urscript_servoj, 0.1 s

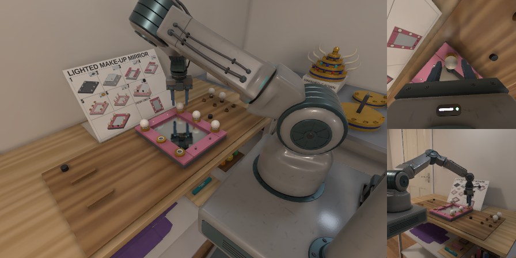R joints -18 63 -58 93 61 60 166, 590 -180 87, 1 0 -100, -72 -70 -1, 48. Torso joints 541. Base. Camera 19 410 534, 52 -62 -59, -77 -64 0
servoj([-0.3084, 1.0990, -1.0187, 1.6266, 1.0695, 1.0523, 2.8890])
rq_move(143)
set_torso([0.541])
set_base([0.000, 0.000, 0.0000])

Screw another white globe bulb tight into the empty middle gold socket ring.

servoj([-0.3156, 1.0796, -1.0341, 1.6224, 1.0488, 1.0717, 2.9022])
set_base([0.000, 0.000, 0.0002])
